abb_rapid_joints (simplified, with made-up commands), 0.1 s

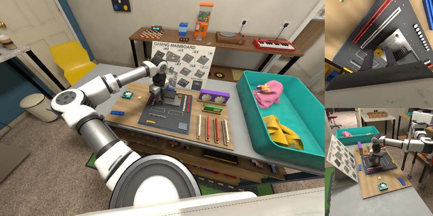R joints -49 96 88 108 84 91 82, 715 -44 886, -1 0 -100, 63 -78 -1, 33. Torso joints 586. Base. Camera 246 -9 1372, 63 -7 -77, -11 -99 0
MoveAbsJ [-48.8,95.7,87.8,107.8,83.6,90.7,81.8], v10, fine, tool0;
g_MoveTo 32.6;
Set_torso [586.0];
Set_base [0.0,0.0,0.0];

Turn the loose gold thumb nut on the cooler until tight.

MoveAbsJ [-49.0,96.8,88.5,107.9,82.7,89.6,57.2], v50, fine, tool0;
g_MoveTo 37.6;
Set_torso [585.1];
